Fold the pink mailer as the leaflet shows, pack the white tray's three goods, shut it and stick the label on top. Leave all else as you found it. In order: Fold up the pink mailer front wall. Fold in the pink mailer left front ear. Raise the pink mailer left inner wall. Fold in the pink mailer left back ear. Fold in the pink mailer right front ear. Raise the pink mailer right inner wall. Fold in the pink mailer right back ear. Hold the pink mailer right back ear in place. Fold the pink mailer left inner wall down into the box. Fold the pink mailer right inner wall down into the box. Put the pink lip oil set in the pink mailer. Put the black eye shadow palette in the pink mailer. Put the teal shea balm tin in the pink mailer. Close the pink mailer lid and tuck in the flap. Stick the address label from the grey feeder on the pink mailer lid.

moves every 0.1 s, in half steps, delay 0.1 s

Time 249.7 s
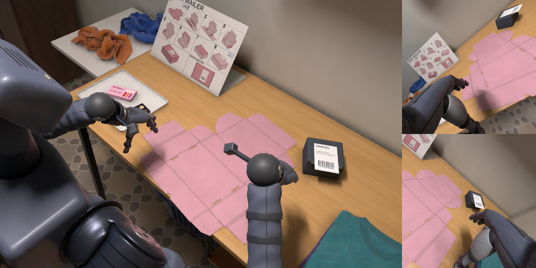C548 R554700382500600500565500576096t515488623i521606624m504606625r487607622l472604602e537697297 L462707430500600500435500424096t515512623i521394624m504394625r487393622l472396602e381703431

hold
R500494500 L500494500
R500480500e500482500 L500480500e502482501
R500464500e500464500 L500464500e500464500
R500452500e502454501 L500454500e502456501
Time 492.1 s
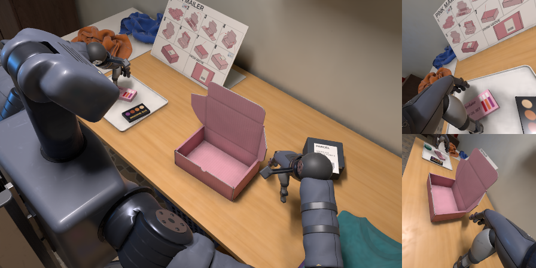C548 R562704392500600502487498599096t515488623i521605624m504606625r487606622l472604602e561676291 L430726522500600500468500405087t515504625i521402625m504402625r488401622l472402606e356655458

L500498500e496516494
Le496518494
Le496520494
hold
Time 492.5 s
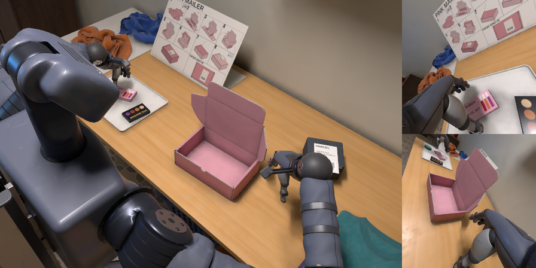C548 R562704392500600503487497599096t515488623i521605624m504606625r487606622l472604602e561676291 L430726522500600500468500405087t515504625i521402625m504402625r488401622l472402606e355659457

Le500522496
Le496534489
Le499540488
Le501546487
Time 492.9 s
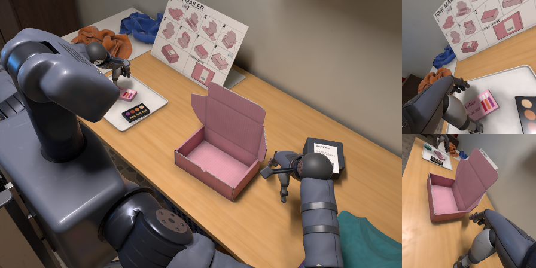C548 R562704392500600502487497599096t515488623i521605624m504606625r487606622l472604602e561676291 L430726522500600500468500405087t515504625i521402625m504402625r488401622l472402606e355665456

Le504552486
Le508564482
Le513570480
Le514558482
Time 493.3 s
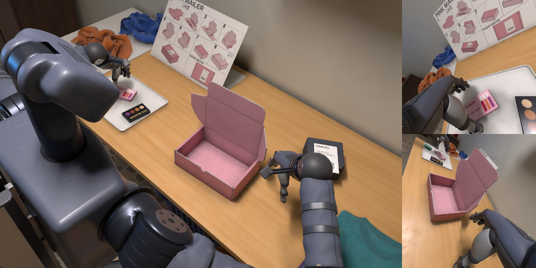C548 R562704392500600502487498599096t515488623i521605624m504606625r487606622l472604602e561676291 L430726522500600500468500405087t515504625i521402625m504402625r488401622l472402606e356679452

hold
hold
hold
L501526503t500496500i500505500m500505500r500504500l500501500
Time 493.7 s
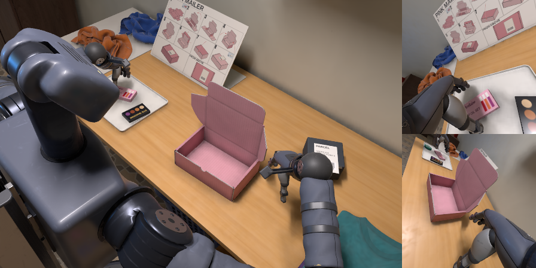C548 R562704392500600503487497599096t515488623i521605624m504606625r487606622l472604602e561676291 L430726522500600500468500405087t515504625i521402625m504402625r488401622l472402606e357682451

L500554504
L500558504t500496500m500505500r500504500l500499500
L499544502t500496500i500504500m500505500r500504500l500506503
L500530500t500496500i500504500m500505500r500504500l501515504
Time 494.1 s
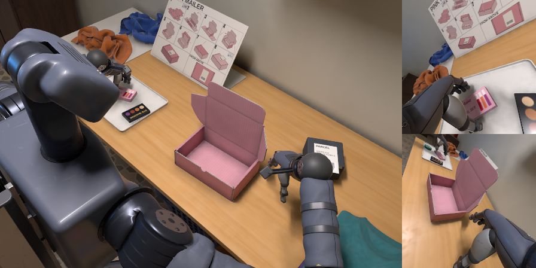C548 R562704392500600502487498599096t515488623i521605624m504606625r487606622l472604602e561676291 L430735523500600500468500405079t515500625i521407626m504407625r488405622l472402605e359686449

L501520498t500496500i500504500m500505500r500504500l501502501
L500510500t500496500i500504500m500505500r500504500l500503501
L500504500t500496500i500504500m500505500r499505500l500505500
Lt500496500i500504500m500505500r499505500l500507501
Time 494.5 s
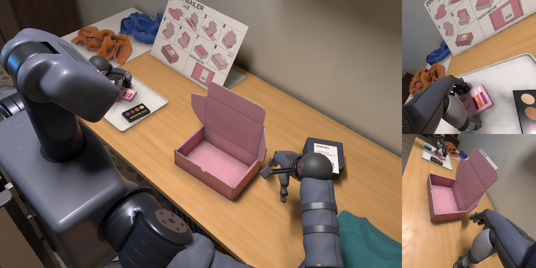C548 R562704392500600502487497599096t515488623i521605624m504606625r487606622l472604602e561676291 L430740523500600500468500405067t515495625i521412626m504414625r488410622l472409609e360689448

Lt500496500i500504500m500505500r500505500l500505500
Lt500496500i500504500m500505500r500505500l500504500
Lt500496500i500505500m500505500r500505500
Lt500496500i500505500m500505500r500505500l500504500
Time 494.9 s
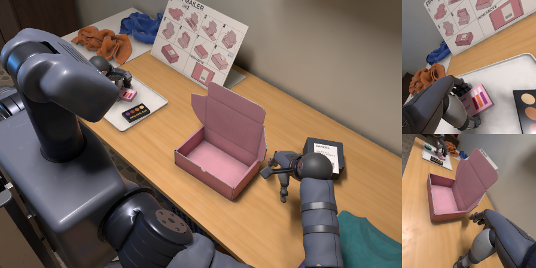C548 R562704392500600502487497599096t515488623i521605624m504606625r487606622l472604602e561676291 L430740523500600500468500405059t515491625i521417626m504419625r487416622l472417609e360689448

Lt500501500i500505500m499500500r500505500l500504500
Li500505500m500499500r500505500l500504500
Lt500495500i500501500m500502500r500505500
Lt500488499i500502499m500503499
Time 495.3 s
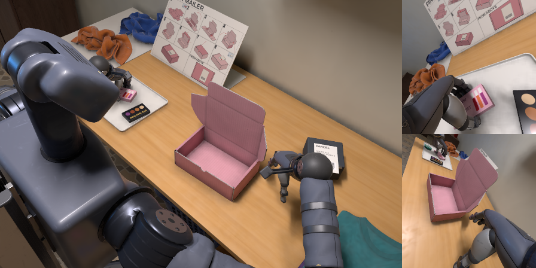C548 R562704392500600502487497599096t515488623i521605624m504606625r487606622l472604602e561676291 L430740523500600500468500405057t515492625i521421626m504420626r487422622l472423609e360689448

Lt501483499i500504499m500505499r500501500
Lt500485499
Lt499485498i500507499m500505499r500502499l500501500
hold
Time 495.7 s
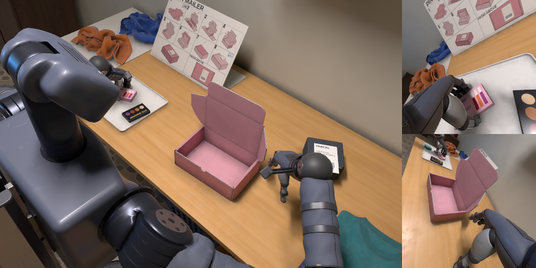C548 R562704392500600502487497599096t515488623i521605624m504606625r487606622l472604602e561676291 L430740523500600500468500405054t516489624i521421625m504421625r487422622l472424609e360689448

hold
L500476500t499486499i500507500r501502500
L500448500
L500420500
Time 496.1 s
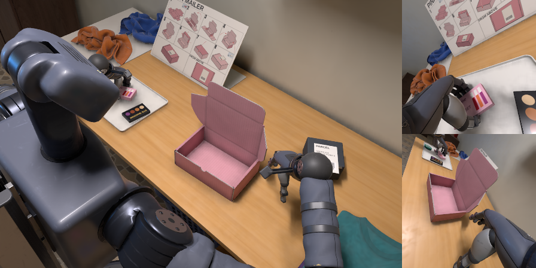C548 R562704392500600502487498599096t515488623i521605624m504606625r487606622l472604602e561676291 L430734523500600500468500405054t516490624i521421625m504421625r488422622l472425609e359686449

L502402495500502500500
L516400479500510500500
L532416457500520500500
L547446440498530499500
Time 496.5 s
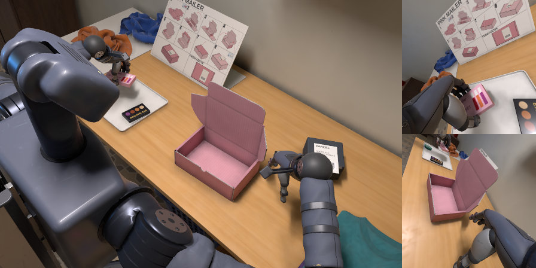C548 R562704392500600502487498599096t515488623i521605624m504606625r487606622l472604602e561676291 L433717520500600501463501407054t515490624i521421626m504421625r488422622l472425609e357679452

L556474429498536499500
L559492423500538500500
L559500423500538500500
L560502424498538499500
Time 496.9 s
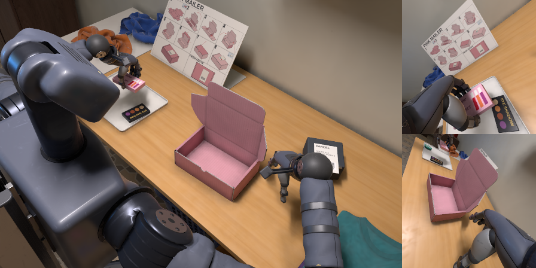C548 R562704392500600502487498599096t515488623i521605624m504606625r487606622l472604602e561676291 L445711504500600501440500420054t515490624i521421626m504421625r488422622l472425609e357677453

L561500422498538499500
L559500421500538500500
L559502423500538500500
L560502424498538499500
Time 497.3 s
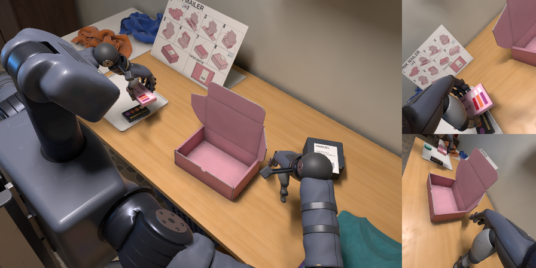C548 R562704392500600502487498599096t515488623i521605624m504606625r487606622l472604602e561676291 L460712485500600501418500443053t515490624i521421626m504421625r488422622l472425609e363682455

L560500424498538499500
L561500427500538500500
L562500429500538500500
L566500431498538499500
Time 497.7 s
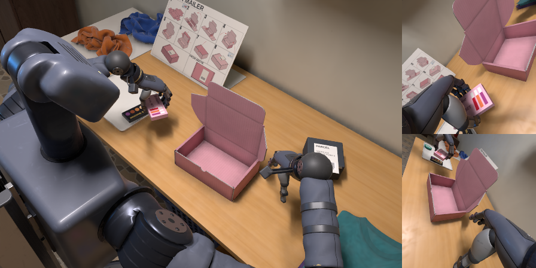C548 R562704392500600502487498599096t515488623i521605624m504606625r487606622l472604602e561676291 L472712471499600501406500466053t515490624i521421626m504421625r488422622l472425609e371688457

L571500435498538499500
L571500440500538500500
L573500441500538500500
L575502441498538499500
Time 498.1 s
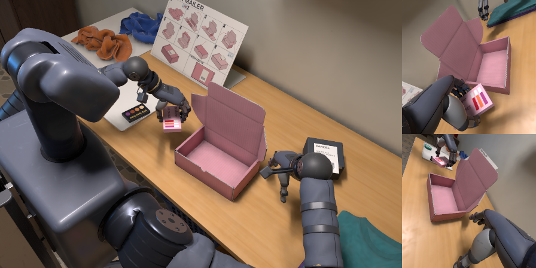C548 R562704392500600502487498599096t515488623i521605624m504606625r487606622l472604602e561676291 L487712457499600500400499494053t515490624i521421626m504421625r488422622l472425609e388694460

L574500443499538497500
L574500443501538498500
L574500443500538500500
L575500441500538500500
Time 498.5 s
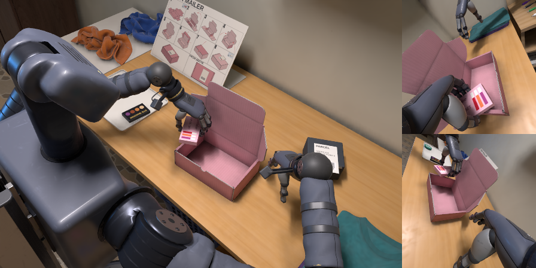C548 R562704392500600502487498599096t515488623i521605624m504606625r487606622l472604602e561676291 L503713445500600500403499524053t515490624i521421626m504421625r488422622l472425609e407698460

L573500441500538500500
L572500442498536499500
L570504446499536497500
L562522460501530498500
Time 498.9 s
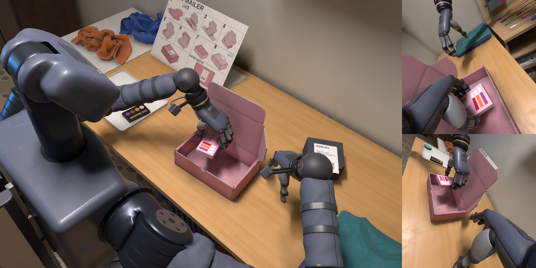C548 R562704392500600502487498599096t515488623i521605624m504606625r487606622l472604602e561676291 L521713430500600500415500553053t515490624i521421626m504421625r488422622l472425609e431696456

L549536478500520500500
L527528493498510499500
hold
hold
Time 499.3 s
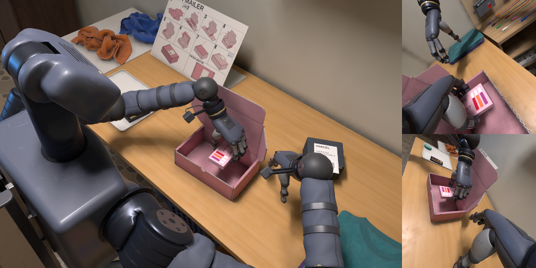C548 R562704392500600502487497599096t515488623i521605624m504606625r487606622l472604602e561676291 L529719428500600500421500561053t515490624i521421626m504421625r488421622l472425609e438697453

hold
hold
hold
L499538502
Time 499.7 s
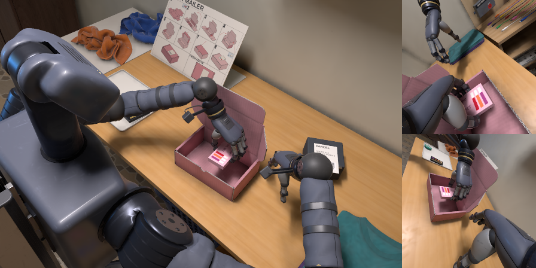C548 R562704392500600503487497599096t515488623i521605624m504606625r487606622l472604602e561676291 L528718428500600500421500561053t515490624i521421626m504421625r488421622l472425609e438697453

L497576501
L498588499
L500576500
L500554500
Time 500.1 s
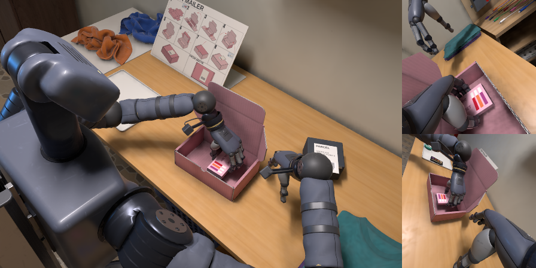C548 R562704392500600502487498599096t515488623i521605624m504606625r487606622l472604602e561676291 L528735428500600500421500561053t515490624i521421626m504421625r488421622l472425609e434703450

L498534499
hold
L500504500
hold
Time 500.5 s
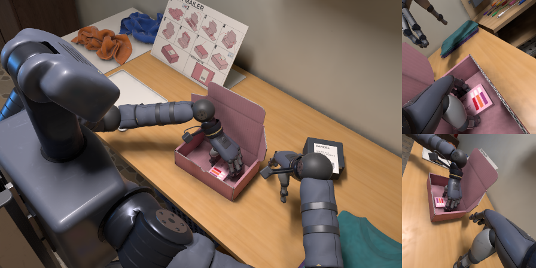C548 R562704392500600502487497599096t515488623i521605624m504606625r487606622l472604602e561676291 L528740428500600500421500561053t515490624i521421626m504421625r488421622l472425609e433704449

hold
Lt499489499i500505499m501504499r500502500
L500496500t500496500i500502500m500501500r500501500
Lt500501500i500499500m500499500r500499500l500499500
L498492499t500502500i500498500m500498500r500498500l500497500
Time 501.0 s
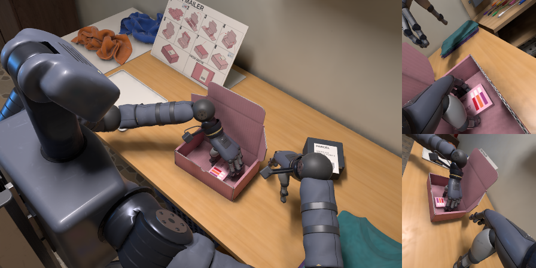C548 R562704392500600502487497599096t515488623i521605624m504606625r487606622l472604602e561676291 L528739428500600500421500561055t515491624i521421626m504421625r488421622l472425609e433704449

L498474499t500503500i500497500m500496500r500496500l500496500
L500450500t500504500i500496500m500496500r500495500l500495500
L497424497t500510500i500487500m500488500r500486500l500483498
L491404496t500517499i500480500m500481500r500484499l500478495
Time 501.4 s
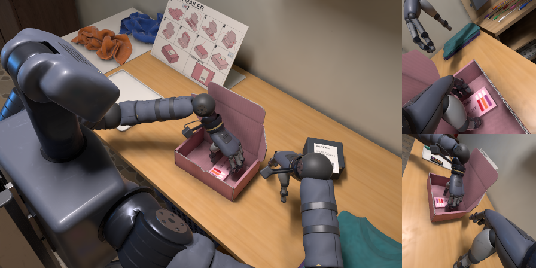C548 R562704392500600502487497599096t515488623i521605624m504606625r487606622l472604602e561676291 L528729427500600500421500561066t515496624i521414626m504415625r488414622l472416610e435701451

L474406508500492500500t500517499i500480499m500479500r500482500l500480493
L456422524500482500500l500491495
L439454543500472500500t500504499r500493500l500494497
L427486555499466502500r500496500
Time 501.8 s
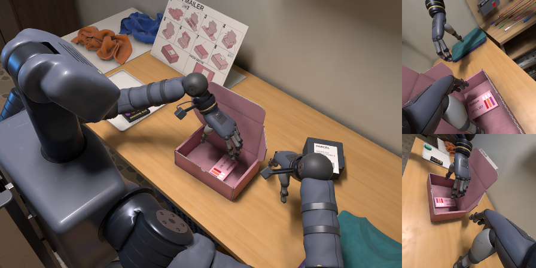C548 R562704392500600503487497599096t515488623i521605624m504606625r487606622l472604602e561676291 L519713432501600500414500551096t515512623i521396625m504394626r487396622l472399604e428697457

L423502560499462502500
L423504560500462500500
L423502560500464500500
L423502560499464502500e410498501
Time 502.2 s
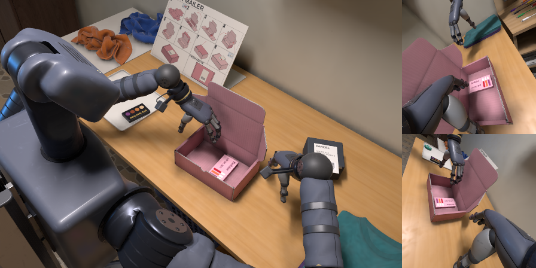C548 R562704392500600503487497599096t515488623i521605624m504606625r487606622l472604602e561676291 L502713445501600500403501524096t515512623i521397625m504394626r487393622l472396603e407698460

L423502560499464502500
L423504560502464501500
L425502560502462501500
L425502560499462502500
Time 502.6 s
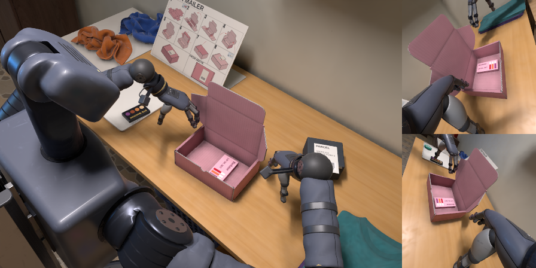C548 R562704392500600503487497599096t515488623i521605624m504606625r487606622l472604602e561676291 L485714458500600500400500496096t515512623i521396625m504394626r487393622l472396603e387695459

L426502561500464500500
L427502564500464500500
L428502566499464502500
L429502569499464502500
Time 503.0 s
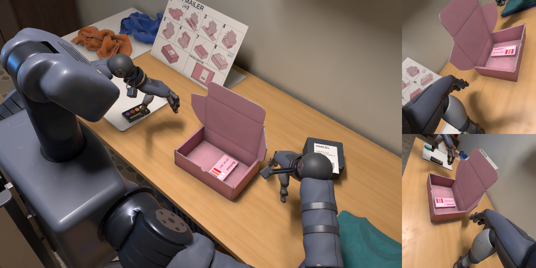C548 R562704392500600503487497599096t515488623i521605624m504606625r487606622l472604602e561676291 L469714472500600500405500469096t515512623i521396625m504394626r487393622l472396603e369686457

L429504569502462501500
L431504570502462501500
L434510569500464500500e453460483
L438522564500468500500e464474482
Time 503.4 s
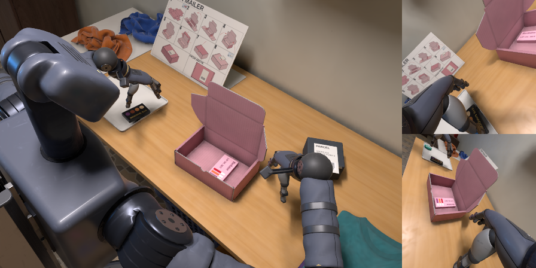C548 R562704392500600503487497599096t515488623i521605624m504606625r487606622l472604602e561676291 L454715488501600500417500444096t515512623i521396625m504394626r487393622l472396603e357676453

L457550542501478503500
R500500500 L479566521501488503500
L493548506
hold
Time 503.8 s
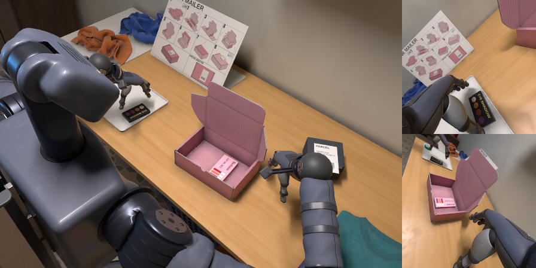C548 R562704392500600503487497599096t515488623i521605624m504606625r487606622l472604602e561676291 L448725494500600500424500435096t515512623i521396625m504394626r487393622l472396603e354677450

hold
hold
L500500500
hold
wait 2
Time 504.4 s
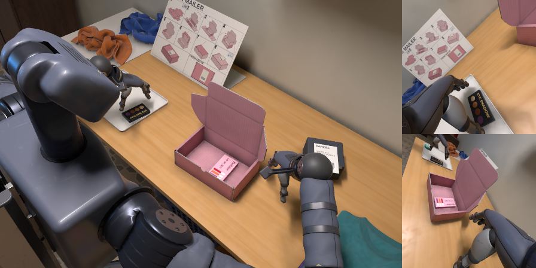C548 R562704392500600502487497599096t515488623i521605624m504606625r487606622l472604602e561676291 L448726494500600500424500435096t515512623i521396625m504394626r487393622l472396603e354678450

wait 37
L503524503
L504546506
L502550505
L501540503
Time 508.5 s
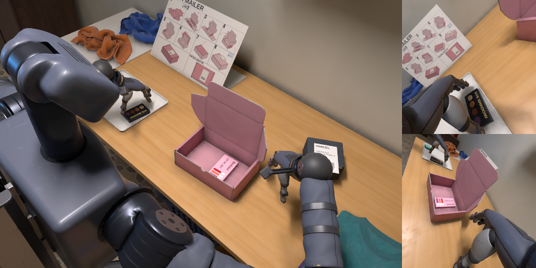C548 R562704392500600502487497599096t515488623i521605624m504606625r487606622l472604602e561676291 L448732494499600500424500435096t515512623i521396625m504394626r487393622l472396603e355681449

L500530500
L500522500
L498516499
L500510500
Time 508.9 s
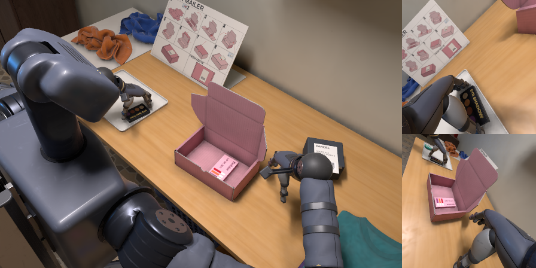C548 R562704392500600503487497599096t515488623i521605624m504606625r487606622l472604602e561676291 L448739495499600500424500435096t515512623i521396625m504394626r487393622l472396603e356685447

L500506500
hold
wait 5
Lt500498501i501500500m500501500l500501501
Lt500489502i500504501m500505500r500505500l500504502
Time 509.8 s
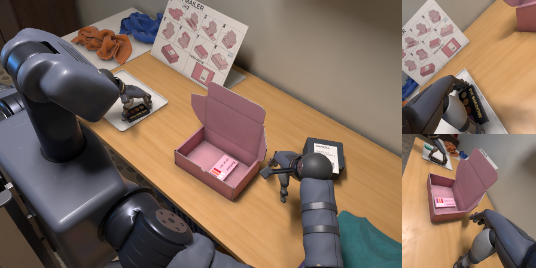C548 R562704392500600502487497599096t515488623i521605624m504606625r487606622l472604602e561676291 L448740495500600500424500435096t515512623i521396625m504394626r487393622l472396603e356686447

Lt500490502
Lt500494501i500501500m500504500l500502501
Lt500499501i500497499m500504500r500504500
Lm500505500l500499500
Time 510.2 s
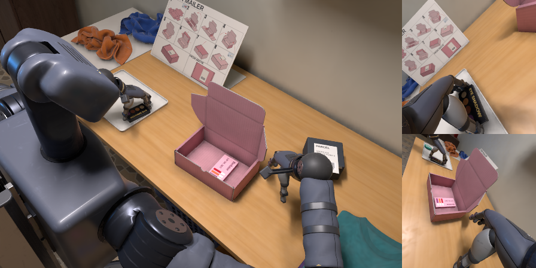C548 R562704392500600503487497599096t515488623i521605624m504606625r487606622l472604602e561676291 L448740495500600500424500435094t515508624i521399626m504399625r487398622l472400604e356686447

Lr500504500l500496498
Lt500495501i500499500m500499500l500498499
Lt500490502i500501500m500501500l500501500
Lt500485503i500504501m500502500r500501500l500501500
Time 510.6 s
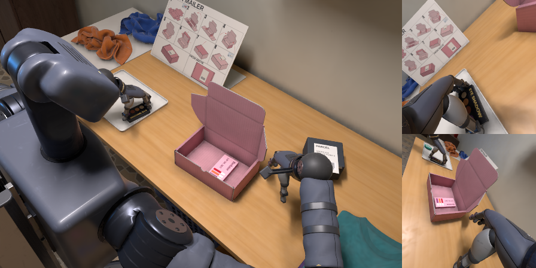C548 R562704392500600502487497599096t515488623i521605624m504606625r487606622l472604602e561676291 L448740495499600500424500435094t515509624i521398626m504400625r487401622l472397603e356686447

Lt499485502i500505501m500504500l500499500
Li500505501m500506500r500503500l499497499
Ll500500501
Ll500499500
Lr501504501
hold
Lt498487502l500501501
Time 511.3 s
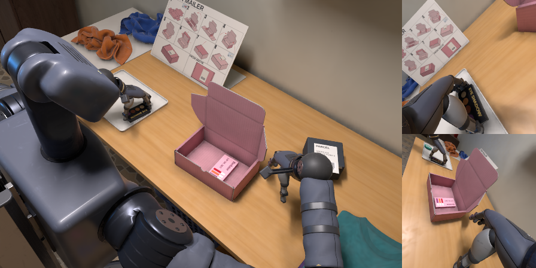C548 R562704392500600502487498599096t515488623i521605624m504606625r487606622l472604602e561676291 L448740495499600500424500435091t516506624i521400626m504400625r487400621l472397603e356686447

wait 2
L500476500
L500448500
L500416500
L504398495r500503500l500499499
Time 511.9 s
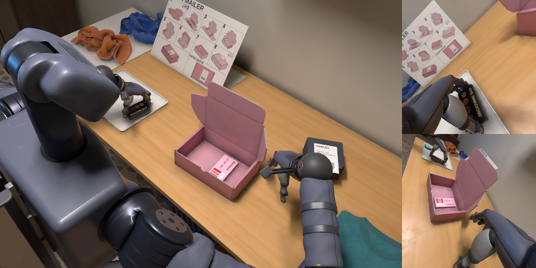C548 R562704392500600502487498599096t515488623i521605624m504606625r487606622l472604602e561676291 L448732495500600500424500435091t515506624i521400626m504400625r488401622l472398604e355680449

L521400479500498500500
L539418456500496500500
L557452436498494499500
L569480424498492499500
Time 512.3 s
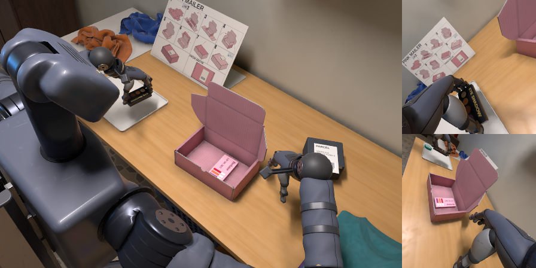C548 R562704392500600502487498599096t515488623i521605624m504606625r487606622l472604602e561676291 L454713488500600500425500433091t515506624i521400626m504400625r487400621l472397603e360680454

L576494418500492500500
L580498420500494500500
L582500421500494500500
L583502423500492500500
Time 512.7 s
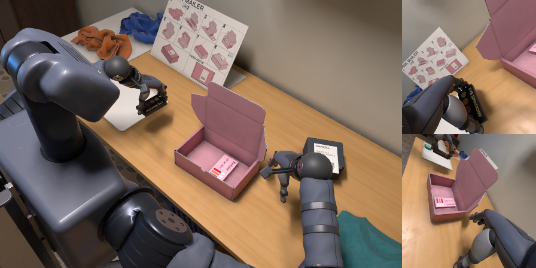C548 R562704392500600502487498599096t515488623i521605624m504606625r487606622l472604602e561676291 L471712471500600500429500429091t515506624i521400626m504400625r487400621l472397603e382695457

L586502427500492500500
L587502427500494500500
L588502430500494500500
L588502430500492500500r500504501l500499500
